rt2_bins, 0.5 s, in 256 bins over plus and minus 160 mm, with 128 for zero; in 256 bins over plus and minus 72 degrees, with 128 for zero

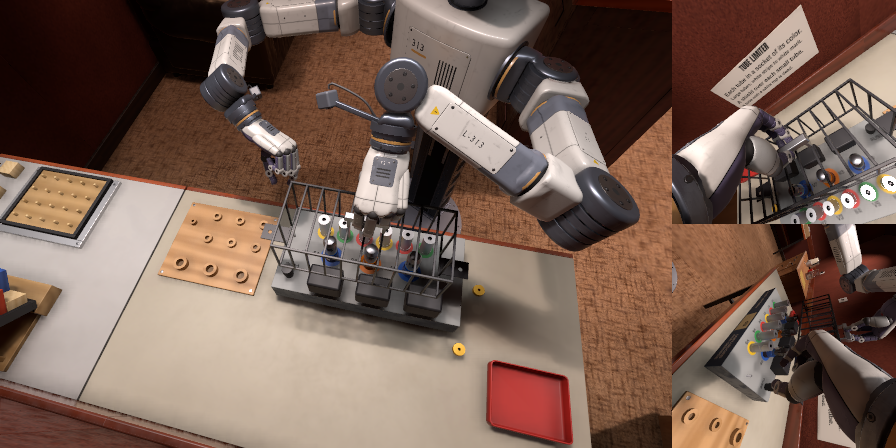R 539 -97 206, 40 33 -86, -51 86 9, 12, tips 15 27 125, 15 66 125, 7 43 74, -10 41 66, -21 39 59. L 543 156 329, 3 -2 -100, -86 -51 -2, 7, tips 16 -35 123, 24 -57 125, 7 -57 125, -10 -42 56, -22 -41 51. Base. Camera 775 334 854, -32 -35 -88, -69 73 -4

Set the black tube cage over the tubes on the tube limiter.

0 128 128 128 128 128 128 223 128 128 128 128 128 128 128 128 128 128 128 128 128 128 128 86 115 93 128 127 127 255 128 128 128 128 128 128 128 128 128 128 128 128 128 128 128 128 128 128
